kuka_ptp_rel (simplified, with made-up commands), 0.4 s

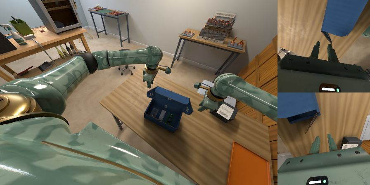R joints 77 32 -87 90 101 -98 1, 508 -158 195, 10 -1 -99, 99 -5 10, 26. L joints 76 34 -78 94 106 -109 3, 502 160 234, 10 0 -99, -99 0 -10, 26. Torso joints 432. Base. Camera 105 35 663, 55 29 -78, 46 -89 0

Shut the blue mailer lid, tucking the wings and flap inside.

R: PTP_REL {A1 -0.33, A2 0.17, A3 0.13, A4 0.30, A5 -0.78, A6 0.57, A7 -0.06}
L: PTP_REL {A1 -4.64, A2 1.85, A3 1.40, A4 -4.28, A5 -5.49, A6 5.13, A7 -8.09}
